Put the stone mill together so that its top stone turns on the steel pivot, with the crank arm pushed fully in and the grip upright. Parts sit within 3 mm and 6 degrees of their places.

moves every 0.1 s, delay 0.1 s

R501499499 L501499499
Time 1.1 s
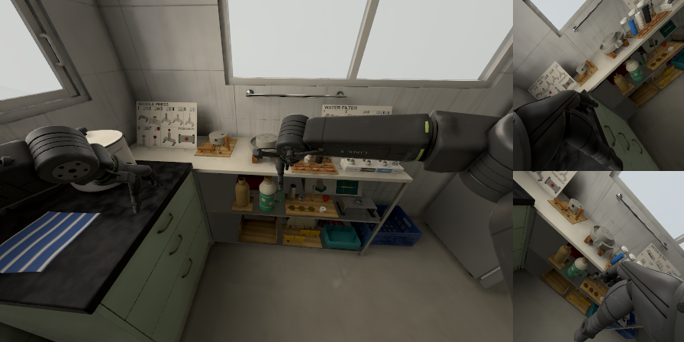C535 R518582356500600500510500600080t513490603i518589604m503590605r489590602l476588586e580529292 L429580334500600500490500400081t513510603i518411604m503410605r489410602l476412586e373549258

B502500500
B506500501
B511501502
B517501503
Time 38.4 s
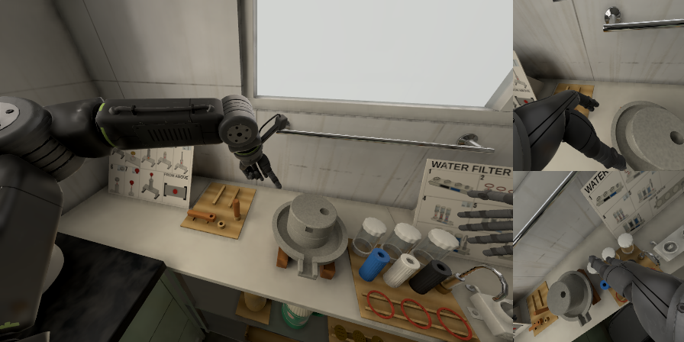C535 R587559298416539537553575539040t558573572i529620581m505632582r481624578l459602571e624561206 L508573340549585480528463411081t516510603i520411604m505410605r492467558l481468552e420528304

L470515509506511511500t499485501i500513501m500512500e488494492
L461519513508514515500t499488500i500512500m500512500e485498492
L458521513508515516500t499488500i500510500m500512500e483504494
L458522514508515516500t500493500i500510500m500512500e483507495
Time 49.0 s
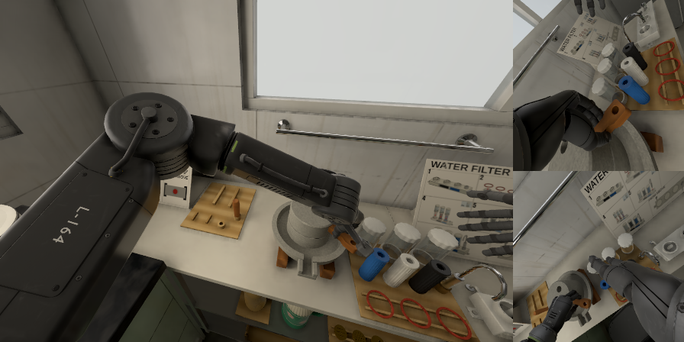C535 R587559298416540538553575539040t558573572i529620581m505632582r481624578l459602571e624561207 L553598318494599512414501449014t513476605i520449605m505449604r492464547l482465542e464528306

L513499516499477498500e518522503
L511499517499477498500t497487496e518522502
L510499518499477498500i499502499m500502499e518522501
L508499519499477497500e517523501
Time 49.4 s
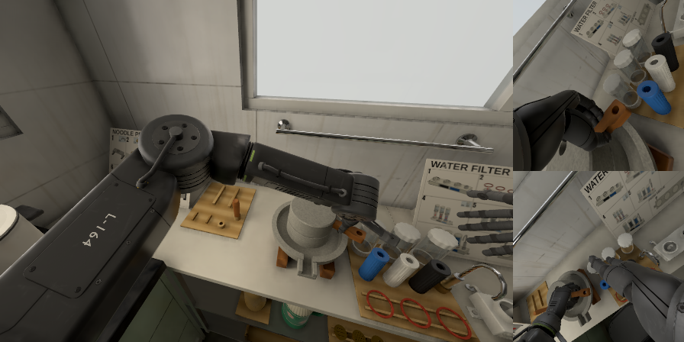C535 R587559298416539538553575539040t558573572i529620581m505632582r481624578l459602571e624561207 L558598323493599508431501427015t513476604i520449605m505450604r492464547l482465542e470535308

L507499519499477497500e517523500
L504499518500480498500e515523500
L502499515500484498500e513516499
L500499510500490499500
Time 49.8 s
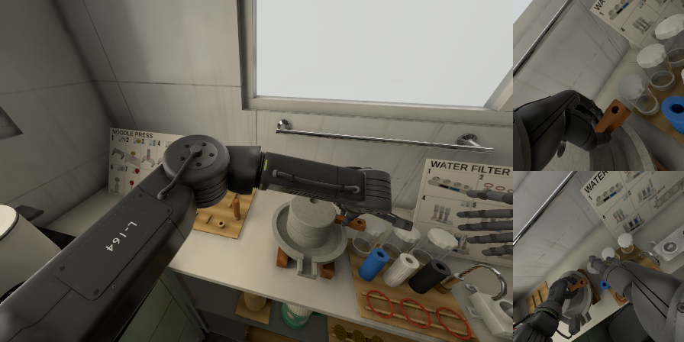C535 R587559298416539538553575539040t558573572i529620581m505632582r481624578l459602571e624561207 L561598329494600504452501412014t513476604i519448605m505450604r492464547l482465542e475543308

hold
hold
hold
L499499502
Lt498490497
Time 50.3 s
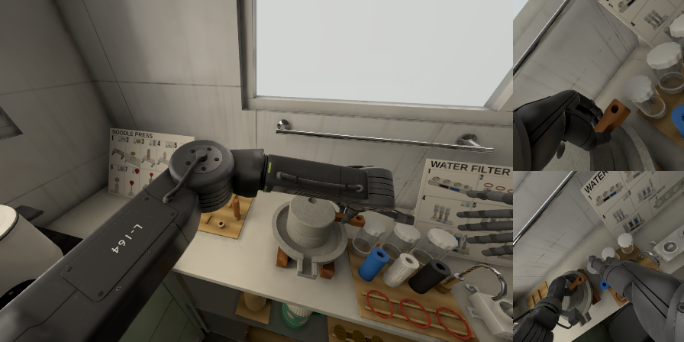C535 R587559298416539538553575539040t558573572i529620581m505632582r481624578l459602571e624561207 L561598330494600503458501409014t513476604i519448605m505450604r492464547l482465542e477545307

Lt499497499i500501500m500501500
L498498502t500501500i500499500m500499500
Lt500501500i500498500m500498500
L498497501t499501500i500497500m500497500
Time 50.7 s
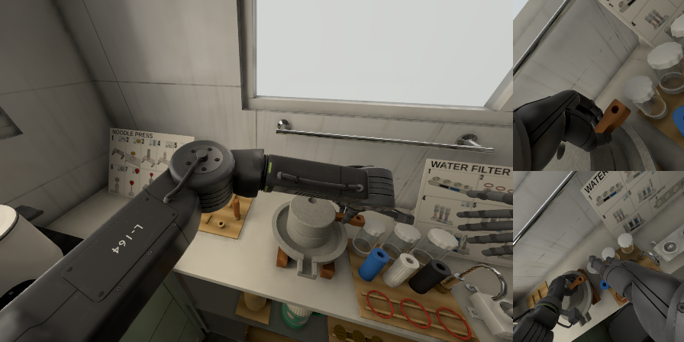C535 R587559298416539538553575539040t558573572i529620581m505632582r481624578l459602571e624561207 L561598331494600504458501409016t514478605i519448605m505450604r492464547l482465542e477545307

L499496499t499501500i500497500m500497500
L499495499t499504499i500494500m500493500r500501501l500500501
L499491499t499510499i500489500m500487501
L498485499t499508500r500500504l500501503
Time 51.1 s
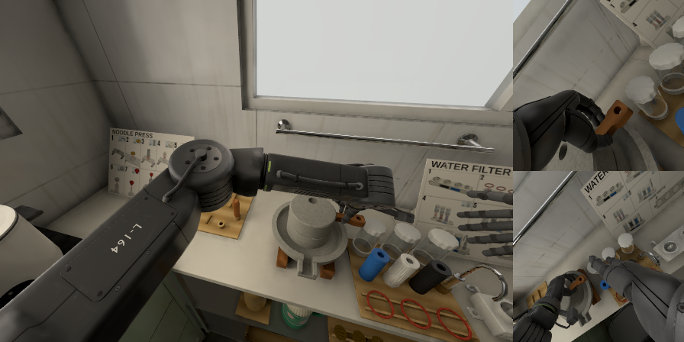C535 R587559298416539537553575539040t558573572i529620581m505632582r481624578l459602571e624561206 L561597331494600504458501409024t513481605i519444605m505446604r492464547l482465543e477545307

L495473500t500504500m500493500r500501504l501502505
L489465502m500497500r500501506
L472471509500500499500i501499500l500500501
L453484515500501499500r500500503l500500501e454488512
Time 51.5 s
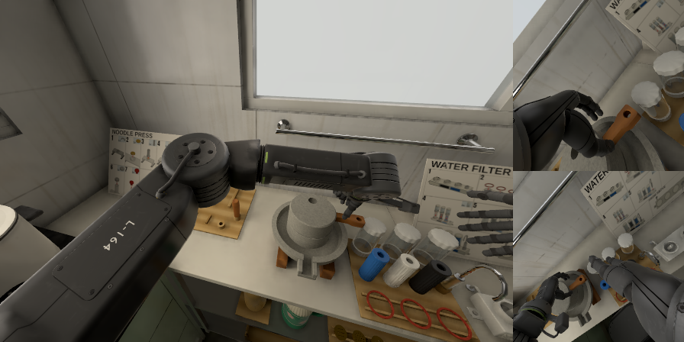C535 R587559298416539537553575539040t558573572i529620581m505632582r481624578l459602571e624561206 L560589331494600504458501409041t513488604i519434605m505434605r492466552l482467547e475541307

L440495521499501498500l500500501e442482510
L434500523499502498500e439475504
L434502523l500500501e438481501
L434501522498502499500l500500501e438492500
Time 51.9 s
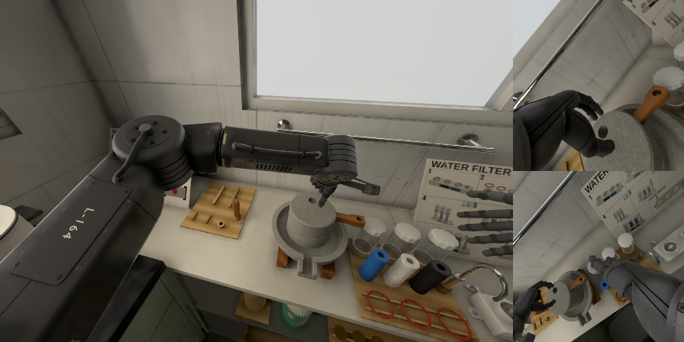C535 R587559298416539537553575539040t558573572i529620581m505632582r481624578l459602571e624561206 L542585338497600504456502410042t513488604i520434605m505434605r492466555l482467548e457535310

L434501522e439502499
L434502523498501499500l500500501
L434503523499501499500
L435504522499502499500
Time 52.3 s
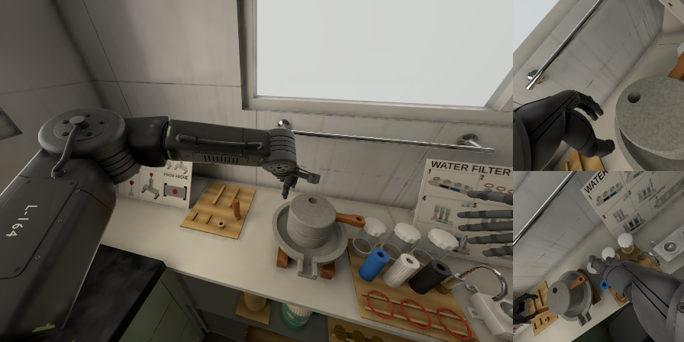C535 R587559298416539537553575540040t558573572i529620581m505632582r481624578l459602571e624561206 L520586347498600502455501411042t513488604i520434605m505434605r492466555l482467549e435534310

L438508521499502499500
L442514520499501499500
L451520517
L461524513
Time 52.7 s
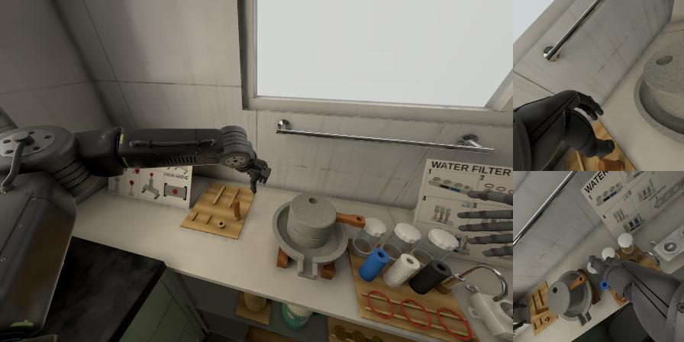C535 R587559298416539537553575540040t558573572i529620581m505632582r481624578l459602571e624561206 L499589355500600501453501412042t513488604i520434605m505434605r492466555l482467550e416539306

L469528511
L473530509500500500500
L475532508
L476531507
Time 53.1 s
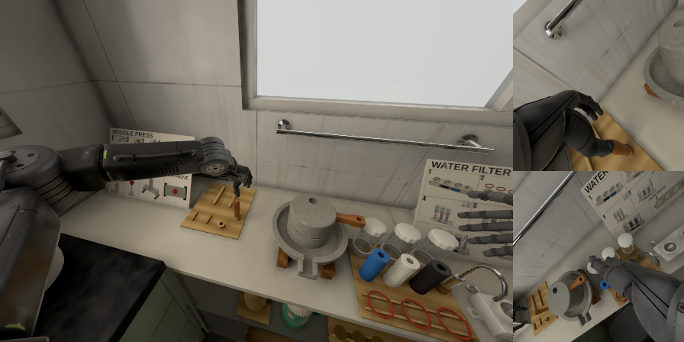C535 R587560298416539538553575539040t558573572i529620581m505632582r481624578l459602571e624561206 L487598359500600501453501412042t513488604i520434605m505434605r492466555l482467550e408546304

L483522505
hold
hold
hold
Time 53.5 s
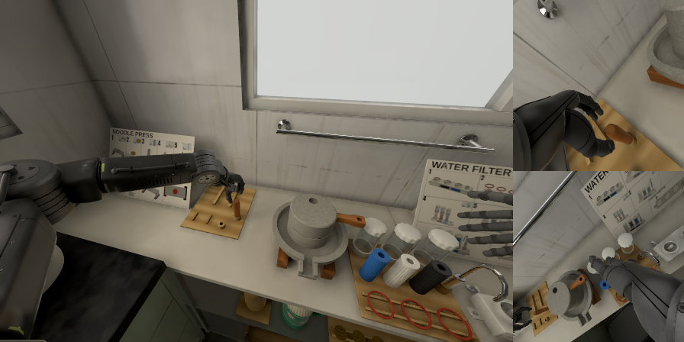C535 R587559298416540537553575539040t558573572i529620581m505632582r481624578l459602571e625561206 L481607362501600501453501412042t513488604i520434605m505434605r492466555l482467550e405551303

hold
L500509499e503501502
L501517498499500500500t500497500i500502500m500502500
L501521498i500501500m500501500
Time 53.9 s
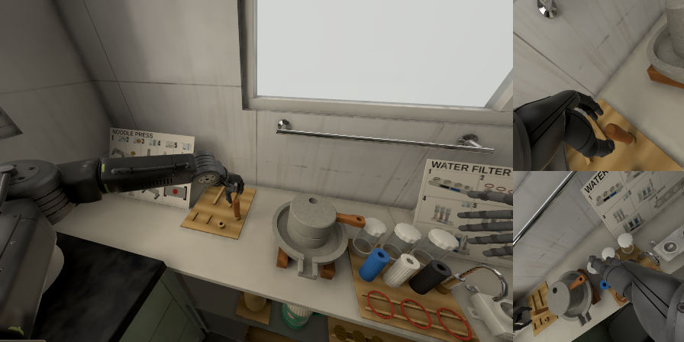C535 R587560298416539537553575539040t558573572i529620581m505632582r481624578l459602571e624561206 L481608362500600501453501412042t513488604i520434605m505434605r492466555l482467550e405551303

L501519499t500492499i499503500m500503499r500500499l501500499
L500517499t499500500i500500501m500500501r500500501l501500500
L499514499t500496500i500502500m500502500r500501500
L499510498500501500500t500501501m500501501r500500501
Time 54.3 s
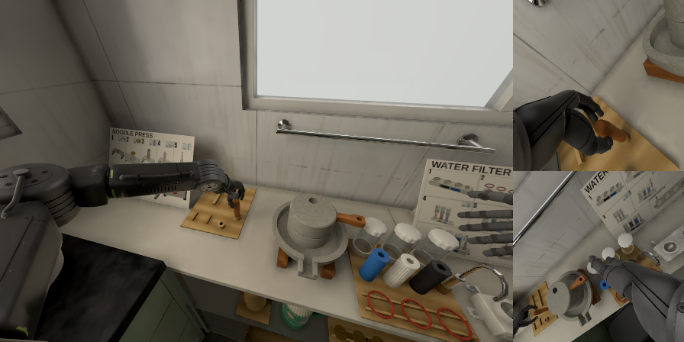C535 R587559298416539537553575539040t558573572i529620581m505632582r481624578l459602571e624561206 L481615362500600500453500412035t513483604i520436605m505436605r492466555l482467549e406553304

Lt500497500m500501500
Lt500501500
Lt500498500i500502500m500503500
Lt500496500i500504500m500505500
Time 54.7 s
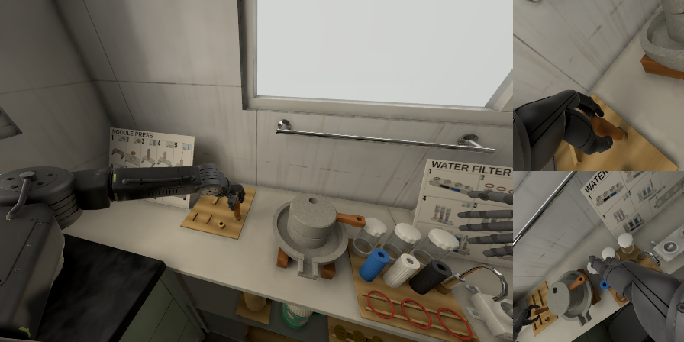C535 R587559298416539537553575539040t558573572i529620581m505632582r481624578l459602571e624561206 L481617361500600500452500412033t513482604i520437605m505437605r492466556l483467550e406555304

Lm500505500
Lt500496500i500504500m500505500
Lt500496500i500503500m500505500
Lt500499500i500504500m500503500
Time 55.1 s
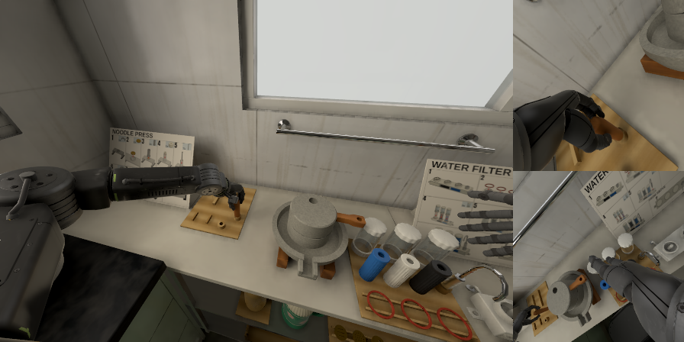C535 R587559298416539538553575539040t558573572i529620581m505632582r481624578l459602571e624561206 L481617361500600500452500412024t513479604i520441605m505442605r492466556l483467550e406555304

Lt500501500m500500499
Li500504501
Lt500497499i500499500m500502499
Lt500491498i499501499m500505499r500500499l500500499
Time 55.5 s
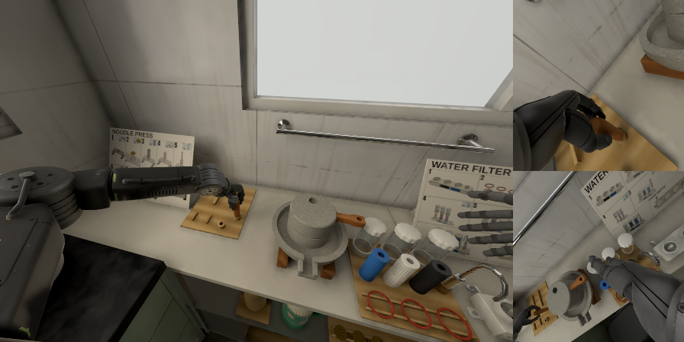C535 R587559298416539537553575539040t558573572i529620581m505632582r481624578l459602571e624561206 L481617361500600500452500412023t513480605i520445605m505443605r492466556l483467550e406555304

L499498499r500500497l500500498
L499493500t500492498i499503499
L500485500t500492498r500500498l500500498
L500474499m500505498r500500498l500500498
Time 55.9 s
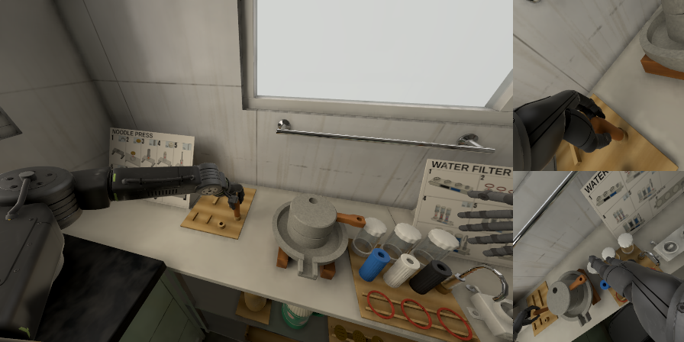C535 R587559298416539537553575539040t558573572i529620581m505632582r481624578l459602571e624561206 L481617361500600500452500412021t513478604i520444605m505444605r492466553l482467548e406555304

L502463498500501500500r500500498e499481497
L507451496500504500500t500492498i500504499m500506498r499500498l500500498e501476497
L513442494500507501500r499500498e505472498
L517437492500509501500t500491498r500500498l500499498e508473499
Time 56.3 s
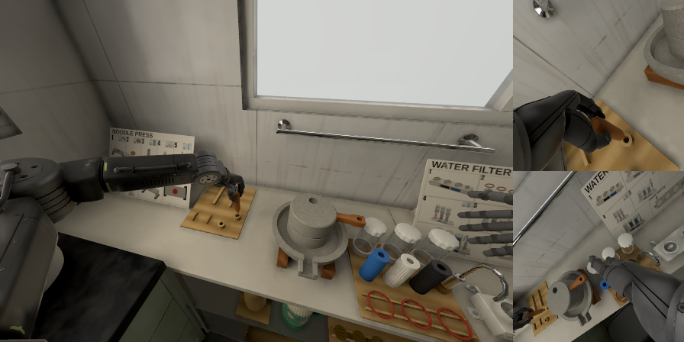C535 R587559298416539537553575539040t558573572i529620581m505632582r481624578l459602571e624561206 L482605361500600500451500413021t513477604i520444605m505444605r492466551l482467546e406549303

L519436492500510501500t501489498m500506498r500499498e511473500
L522437491500511500500t501489497i499504499m500507498r500499498l500499498e515474501
L527440489500511500500
L538451485500511500500t500489497r500499499
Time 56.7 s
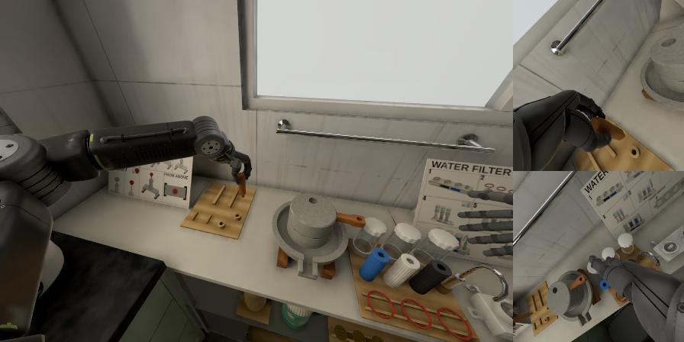C535 R587559298416539537553575539040t558573572i529620581m505632582r481624578l459602571e624561206 L489583359499600500441500419020t513477604i520445605m505444605r492465548l482466544e409539303

L548464481500511500500
L556480478500510500500
L560491476500509500500e543488512
L562498476500509500500e546491511
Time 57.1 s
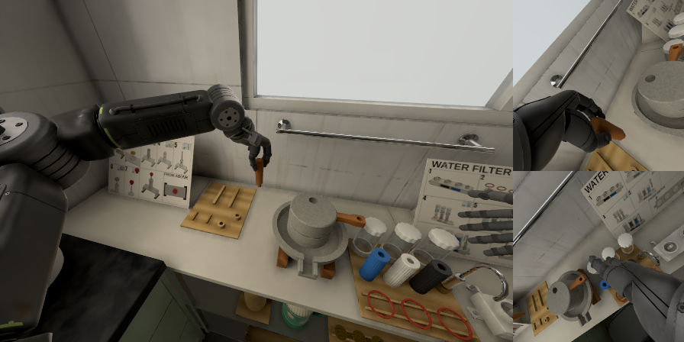C535 R587559298416540538553575539040t558573572i529620581m505632582r481624578l459602571e624561206 L504569353499600500431499428020t513477604i520445605m505444605r492465547l482465543e420533305

L562500475500509500500e549492509
L562501475500508500500e551496507
L562500475500508500500e552498505
L562500475500508500500e554499502
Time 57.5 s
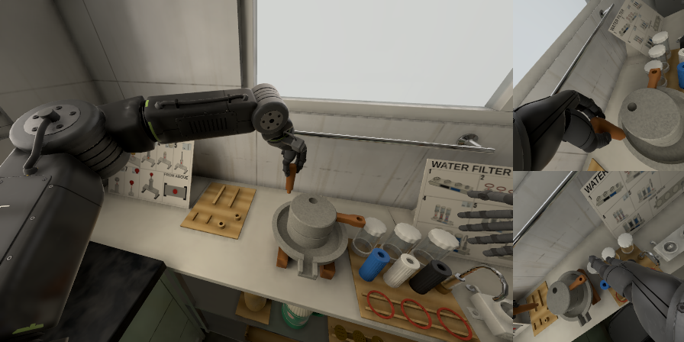C535 R587559298416540538553575539040t558573572i529620581m505632582r481624578l459602571e624561206 L526569344498600500424498435020t513477604i520445605m505444605r492465547l482465543e436530309

L562500475501509499500e556501500
L562501475501509499500e556503496
L561501476501508499500e557505493
L555504478500506499500e553507491
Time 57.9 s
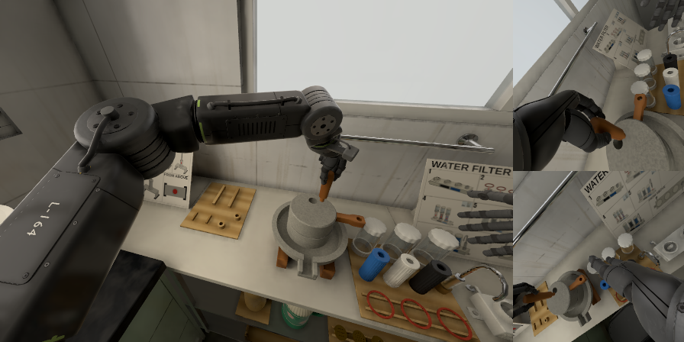C535 R587559298416540538553575539040t558573572i529620581m505632582r481624578l459602571e624561206 L548569336497600500417498444020t513477604i520445605m505444605r492465547l482465543e455530308

L548507481500505499500e547508490
L538512485
L529514488
L517511492
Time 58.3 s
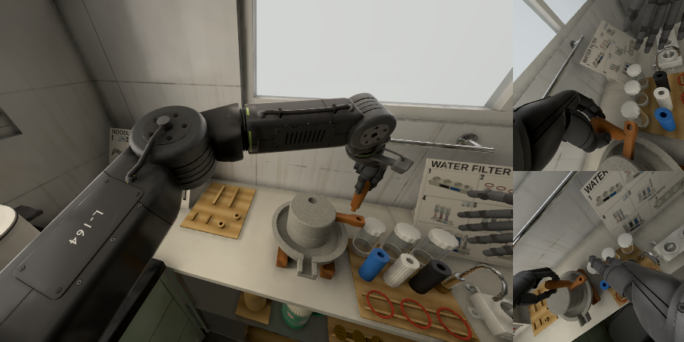C535 R587559298416540538553575539040t558573572i529620581m505632582r481624578l459602571e624561206 L566572329497600500414497449020t513477604i520445605m505444605r492465547l482465543e472532305

L508505496
hold
hold
hold
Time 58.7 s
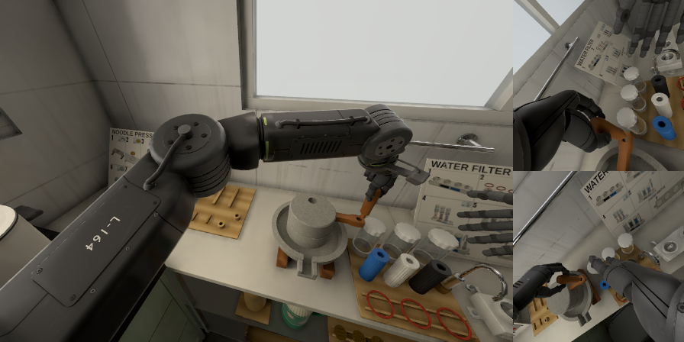C535 R587559298416539537553575539040t558573572i529620581m505632582r481624578l459602571e624561206 L571575327498600500414498450020t513477604i520445605m505444605r492465547l482465543e477534304

hold
hold
L498499500
Lt500490498i500504499m500508497r500499499
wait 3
